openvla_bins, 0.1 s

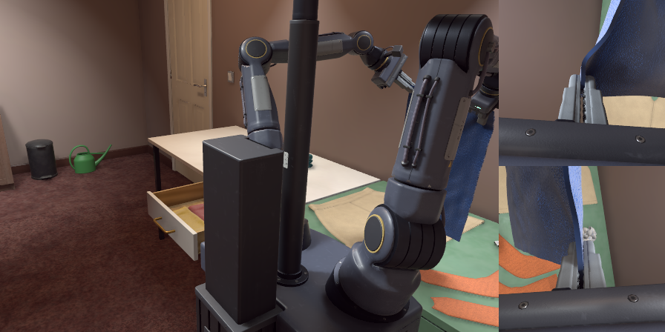R 624 -126 1023, 30 51 81, 72 -68 16, 3. L 502 -244 1192, 80 53 26, -53 84 -10, 3. Base. Camera 1491, 2 -94 -33

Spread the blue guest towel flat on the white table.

129 125 126 124 134 120 0 127 128 128 126 131 126 2 128 128 128
